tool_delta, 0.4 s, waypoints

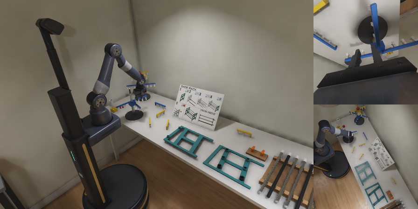R -231 761 1524, -21 93 31, -82 0 -57, 34. Base. Camera 960, -5 48 88, 100 10 0

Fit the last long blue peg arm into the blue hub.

R501344555495500487500 B500500500
